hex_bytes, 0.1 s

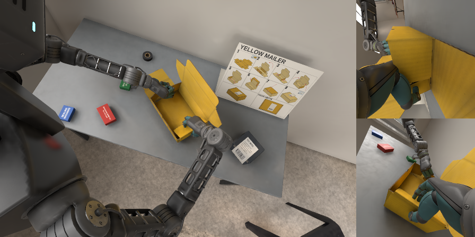R 175 850 254, -3 100 7, -55 -7 83, 36, tips 15 23 124, 24 73 125, 6 74 124, -10 41 63. L 94 864 478, 76 43 49, -54 1 84, 0, tips 17 -35 107, 20 -49 106, 6 -47 66, -10 -43 56. Base. Camera 913, 13 93 34, 99 -14 0

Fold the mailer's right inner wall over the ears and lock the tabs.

7FC7E88008777F87FAC65800800800800800800800800800800800800800800800800800800FF7800800800800800800800800800800800800800800800
